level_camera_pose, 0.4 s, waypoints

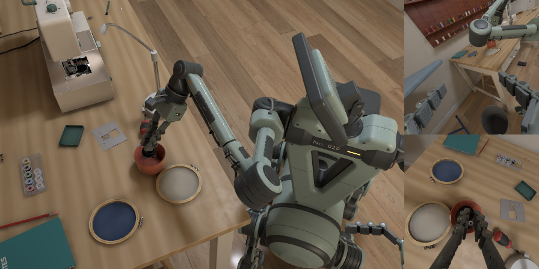R -158 823 651, -48 82 -30, -54 -1 84, 11. L 289 749 302, -92 30 24, 31 22 93, 116. Camera 913, -1 77 64, 100 1 0
R460706413452582470446499584011 L572687326408530524531522593116

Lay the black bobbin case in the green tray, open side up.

R428706427443582494489500599008
